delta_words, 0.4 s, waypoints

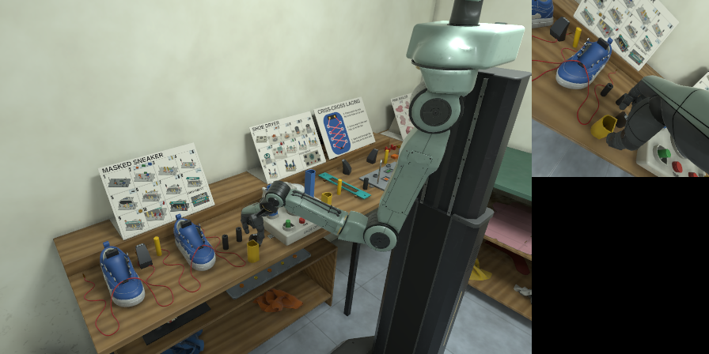R -58 834 1095, 0 100 0, -62 0 78, 38, tips 20 17 149, 20 95 150, 8 52 89, -13 48 80. Base. Camera 952, -1 47 88, 100 1 0

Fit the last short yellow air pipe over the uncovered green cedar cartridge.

R down 36 near 1 close 7t500505500i500494500m500500500r500500500 B500500500
